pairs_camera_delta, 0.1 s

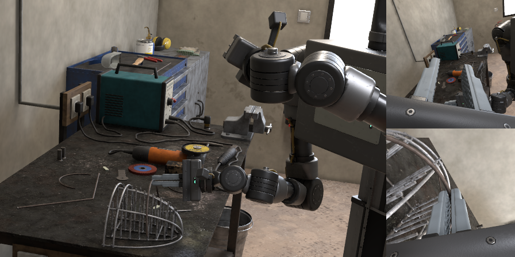R -99 141 1662, -100 2 9, -1 -100 5, 4. L 103 -149 1188, -12 -32 94, 85 45 26, 30. Camera 728, 8 -96 -27

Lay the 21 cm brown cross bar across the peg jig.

R: position x=+1 y=+3 z=+1 rotation rx=+0.0 ry=+1.0 rz=+0.3 grip=-4 | L: position x=+0 y=-1 z=+1
